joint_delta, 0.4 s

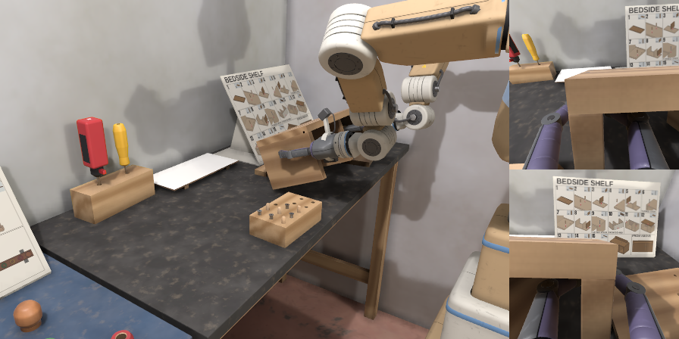R joints 88 7 -133 98 -38 -82 -99, 544 -143 122, 96 -1 -29, -1 -100 0, 8, tips 0 -13 144, 0 12 145. L joints 87 8 -132 98 -37 -83 -101, 542 140 121, 96 1 -30, 0 -100 0, 8, tips 0 11 145, 0 -14 146. Torso joints 502. Base. Camera 25 926 430, 58 -73 -36, -78 -62 0

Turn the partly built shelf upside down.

R457427391418561427556492t500537475i500450457 L462423383421564426558492t500463473i500553454 B500500500
